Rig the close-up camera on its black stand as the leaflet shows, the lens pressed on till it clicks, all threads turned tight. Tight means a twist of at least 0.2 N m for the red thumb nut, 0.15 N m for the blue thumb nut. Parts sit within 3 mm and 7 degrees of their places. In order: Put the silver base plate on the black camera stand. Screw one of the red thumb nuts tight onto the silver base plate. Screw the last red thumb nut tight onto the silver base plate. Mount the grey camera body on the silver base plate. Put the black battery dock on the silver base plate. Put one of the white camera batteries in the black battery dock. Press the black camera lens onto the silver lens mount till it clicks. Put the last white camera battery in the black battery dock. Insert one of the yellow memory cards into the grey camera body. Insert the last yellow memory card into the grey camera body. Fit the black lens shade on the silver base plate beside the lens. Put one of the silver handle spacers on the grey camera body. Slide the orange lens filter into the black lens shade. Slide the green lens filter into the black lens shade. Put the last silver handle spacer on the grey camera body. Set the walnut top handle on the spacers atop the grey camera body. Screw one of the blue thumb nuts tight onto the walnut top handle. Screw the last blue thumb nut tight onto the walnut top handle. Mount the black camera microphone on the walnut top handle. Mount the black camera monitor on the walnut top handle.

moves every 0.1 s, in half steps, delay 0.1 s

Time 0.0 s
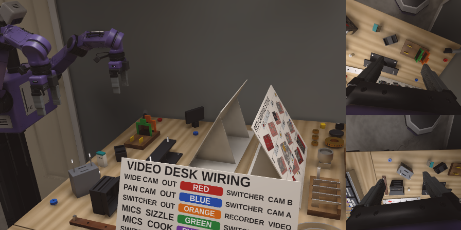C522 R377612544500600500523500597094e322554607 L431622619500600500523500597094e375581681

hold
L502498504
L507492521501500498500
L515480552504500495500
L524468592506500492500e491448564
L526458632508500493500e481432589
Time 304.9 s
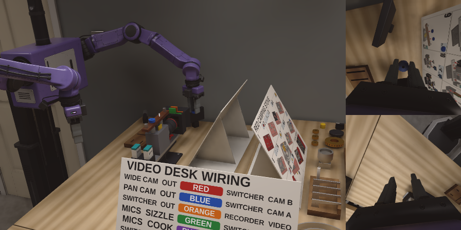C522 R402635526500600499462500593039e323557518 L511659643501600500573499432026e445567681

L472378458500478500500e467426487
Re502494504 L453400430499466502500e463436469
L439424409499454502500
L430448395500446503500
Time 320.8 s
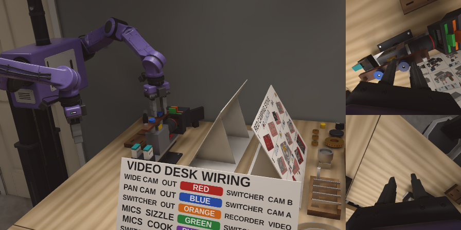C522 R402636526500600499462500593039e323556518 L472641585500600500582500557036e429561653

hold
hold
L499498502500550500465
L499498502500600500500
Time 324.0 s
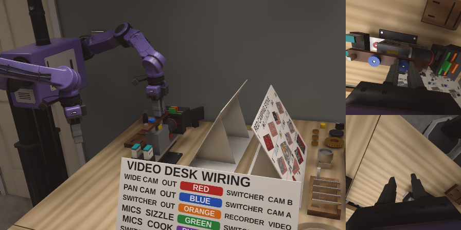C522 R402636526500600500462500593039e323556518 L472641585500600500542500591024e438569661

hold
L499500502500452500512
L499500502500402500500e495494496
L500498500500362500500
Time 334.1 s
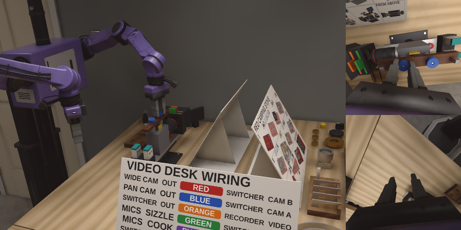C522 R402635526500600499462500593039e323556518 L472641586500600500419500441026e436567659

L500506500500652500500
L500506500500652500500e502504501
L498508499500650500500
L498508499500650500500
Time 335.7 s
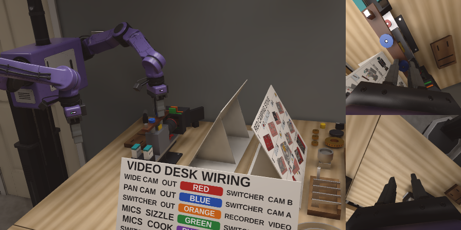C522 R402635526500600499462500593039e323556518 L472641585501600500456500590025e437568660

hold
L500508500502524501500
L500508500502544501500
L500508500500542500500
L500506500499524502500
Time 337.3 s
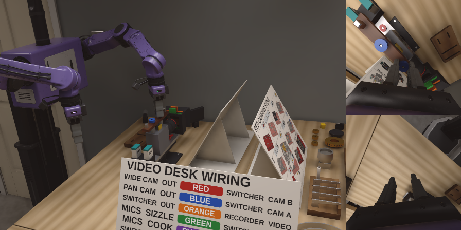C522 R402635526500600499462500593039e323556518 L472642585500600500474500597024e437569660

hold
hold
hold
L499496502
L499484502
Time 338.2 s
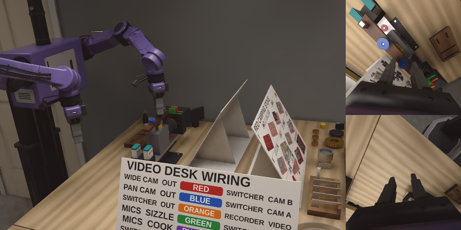C522 R402636526500600499462500593039e323556518 L472637585500600500473500596039e437567660

L499410502
L500422500
L500436500
L500460500
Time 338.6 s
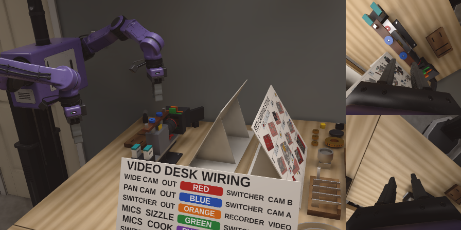C522 R402635526500600499462500593039e323556518 L472621586500600500473500596039e434560661

hold
hold
hold
hold
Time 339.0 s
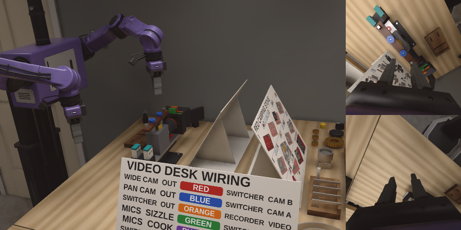C522 R402635526500600499462500593039e323556518 L472617586500600500473500596039e433559660

L502502501
L505504506502498497500e496492499
L512510520506494492500e496486505
L523518536508490486500e495476514
L533528556512484481500e499472524
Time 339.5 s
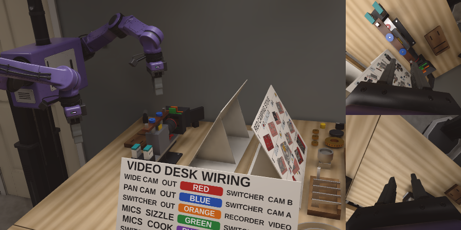C522 R402635526500600499462500593039e323556518 L473618587502600502471499596039e433558660

L544538580514480475500e497464533
L550546605515474474500e498458542
L555552631516468472500e492450549
L551558659515462474500e490446555
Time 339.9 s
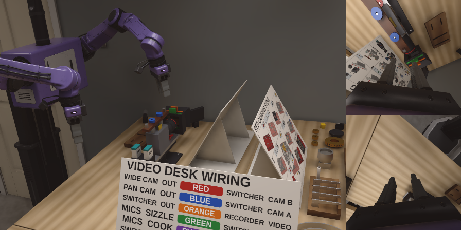C522 R402636526500600500462500593039e323556518 L481626603517598512458496590039e432551668

L543562686514456475500e485444562
L529566710512450479500e480442568
L507566726506444482500e476444573
L481568733501440488500e471444576
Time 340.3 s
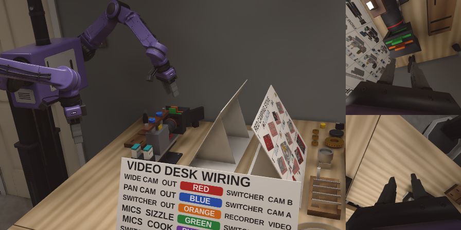C522 R402636526500600500462500593039e323556518 L488637636525594524434498576039e430541679

L450568730495436494500e467450578
L422566718491434498500e464454576
L395564697486432502500e462460575
L375558667484434505500e463466570
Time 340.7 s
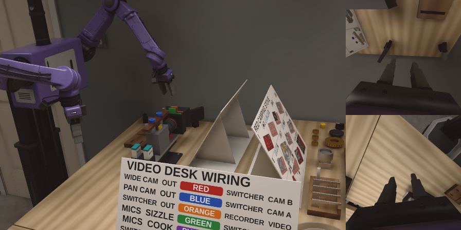C522 R402636526500600500462500593039e323556518 L480647668519594528414503551039e426535689

L366552634482436506500e465472564
L367544599481442508500e469478557
L379536571483450509500e472484549
L398528547485458509500
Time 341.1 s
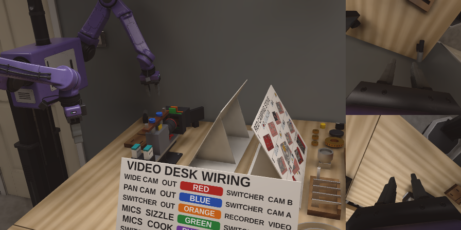C522 R402635526500600499462500593039e323556518 L456656692506598520401503514039e419529702

L422520528489470507500
L451512515494480505500
L475506506
hold
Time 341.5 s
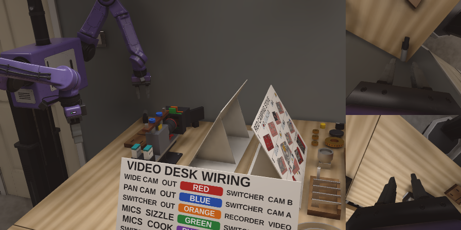C522 R402635526500600499462500593039e323556518 L446659696500599516400500499039e416528706

hold
L500500500500500500500
hold
L500500500500500500513
L500512500
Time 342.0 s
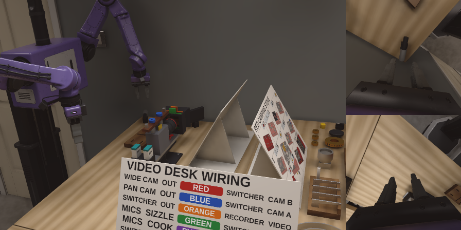C522 R402635526500600499462500593039e323556518 L446659696500599516400500499039e416528706

L500534500
L500558500
L500578500
L502578501
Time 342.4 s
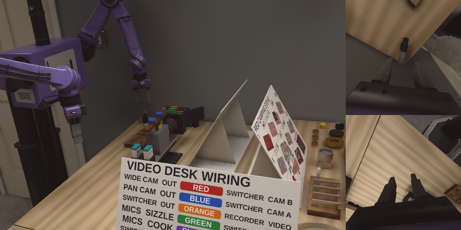C522 R402635526500600499462501593039e323556518 L446667696499599516400500499052e423533701

L500570500
L500546500
L497526500e517518465
Le505506481
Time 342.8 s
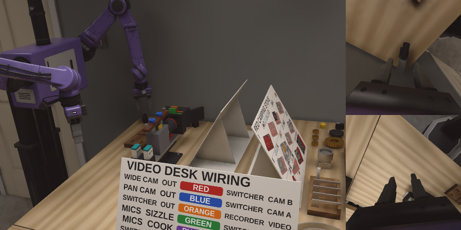C522 R403636526500600499462500593039e323556518 L446676696499599516400499499052e431539693

hold
hold
L503516500
L504532501500500497500
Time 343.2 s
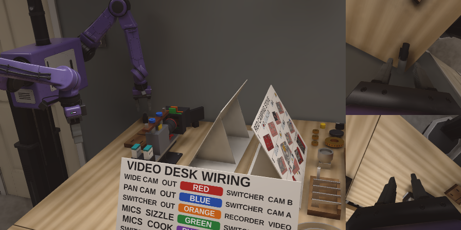C522 R402636526500600499462500593039e323556518 L446676696499599516400500499052e431540692

L503552502
L502562501
L500562500
L498556499
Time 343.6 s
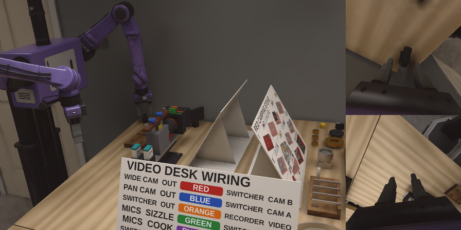C522 R402636526500600499462500593039e323556518 L446686696500599516400501499052e436549682

L500542500
L500530500
L500516500
hold
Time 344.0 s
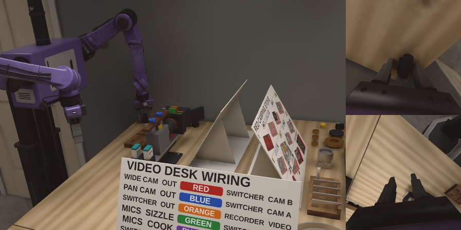C522 R402635526500600499462500593039e323556518 L446692696500599516400501499052e438555675

hold
hold
L500500500500500500460
L500500500500500500460
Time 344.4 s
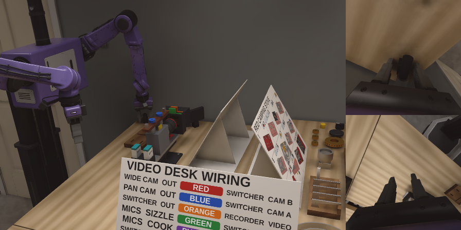C522 R402636526500600499462500593039e323556518 L446692696501599516400501499052e438555675

L500500500500500500460
L500500500500500500490
L500496500500500500490
L500476500500500500490
L501452496
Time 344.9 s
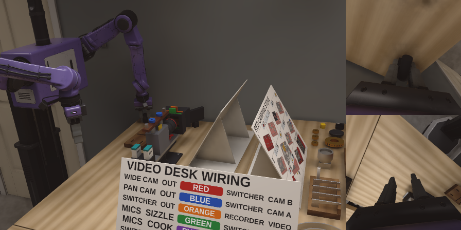C522 R402636526500600499462500593039e323556518 L446692696501599516400501499028e438555676

L511430470500504500500e473428570
L519422439500508500500e466428573
L527422410499512502500e466440560
L532428393499512502500e471456541
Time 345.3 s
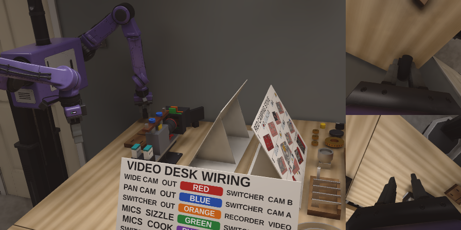C522 R402635526500600499462500593039e323556518 L448681690501599516400501501028e433543686

L536432389499514502500
L536434386500514500500
L537434387500514500500
L536434386500514500500
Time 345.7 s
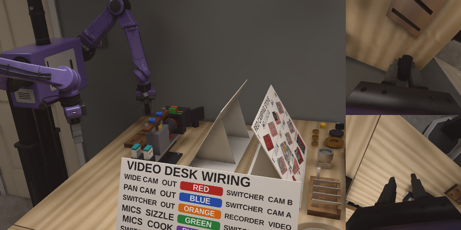C522 R402636526500600499462500593039e323556518 L454670672502599516400501509028e430538689

L536434386499512502500
L536436386499512502500e494498475
L537436387500514500500
L536436389500514500500
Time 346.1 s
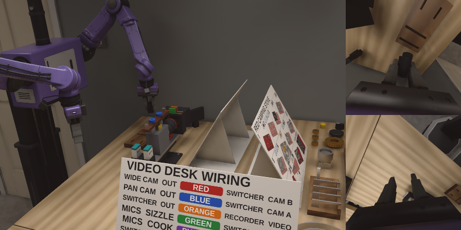C522 R402635526500600499462500593039e323556518 L459660655503599515401500516028e429538687

L536434386500514500500
L536434386500514500500
L536434386500514500500e498516448
L536434389500514500500e494518442
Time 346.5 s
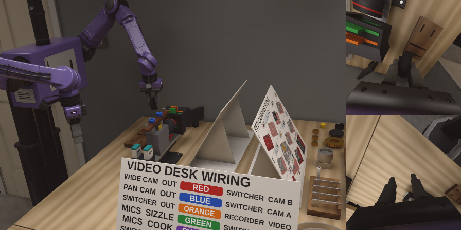C522 R402635526500600499462501593039e323556518 L465649636504599516403500524028e428539680

L534434387498514499500e495524438
L536434386498514499500e495530435
L534436387498514499500e496536431
L536438391500512500500e497546426
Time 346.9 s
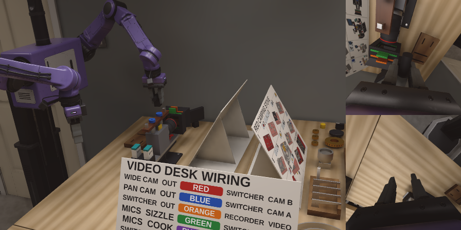C522 R402636526500600499462501593039e323556518 L470638617505599515405500531028e427543670

L531454402500512500500e497552429
L527474417500510500500e499556436
L517504445e502548456
L511526473e504534478
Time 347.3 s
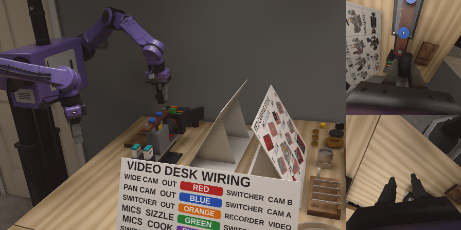C522 R402636526500600499462500593039e323556518 L476630600506599515407499538028e427551658

L505528494e505518494
L502516501498500499500e503504500
hold
hold
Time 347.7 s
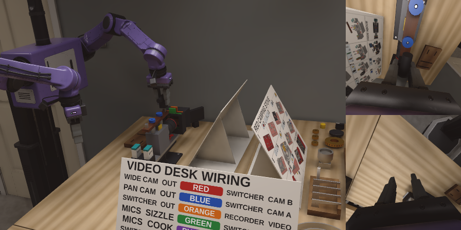C522 R402635526500600499462500593039e323556518 L477634597506599515408500539028e428555655

hold
hold
L501500506497500500500
L503500510496500499500
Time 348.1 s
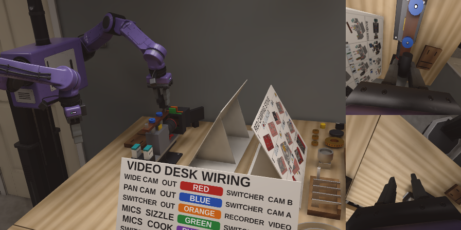C522 R402636526500600499462500593039e323556518 L477634597506599515408500539028e428555655

L503504510
L501506506
L499506502
hold
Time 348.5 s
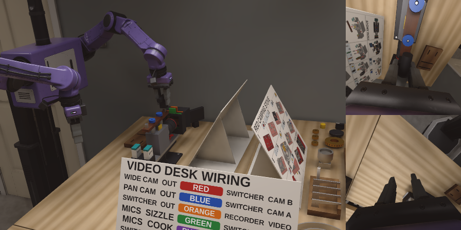C522 R402635526500600499462500593039e323556518 L477634598507599513408501539028e428554657

hold
L500506500
L500512500
L500516500
L500518500
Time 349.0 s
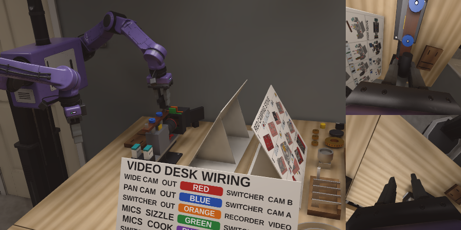C522 R402635526500600499462501593039e323556518 L477634598507599512408502539028e428554657

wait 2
L501518498
L501516498
L501510498
L501504498
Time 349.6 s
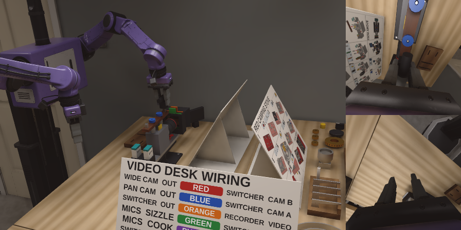C522 R402635526500600499462501593039e323556518 L477634598507599512408502539028e428555657

L501498498
L500494500
hold
L500494500
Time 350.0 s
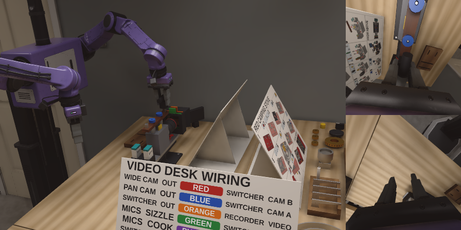C522 R402636526500600499462500593039e323556518 L477634598507599513408501539028e428554657

hold
hold
hold
L500504503500498500500
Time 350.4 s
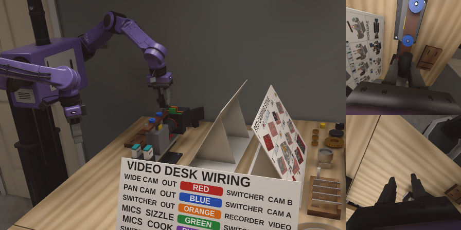C522 R402635526500600499462500593039e323556518 L477634598507599513408501539028e428554657

L501506506
L501506506
hold
hold
